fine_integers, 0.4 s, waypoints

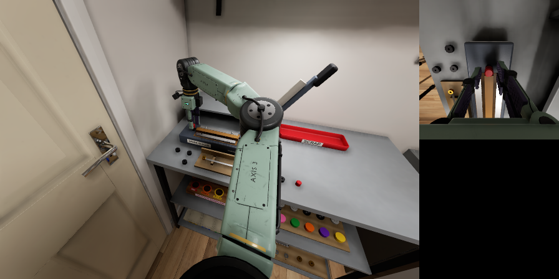R 818 227 98, 0 0 -100, 99 -13 0, 31. Base. Head 13 40. Camera 239 18 507, 75 17 -64, 22 -98 0
81752,22706,9835,-23581,-20748,-50,3087,0,0,0,2182,6974

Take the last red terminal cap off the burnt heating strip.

81752,22706,9835,-23618,-20766,-54,889,-1,-1,0,2182,6974
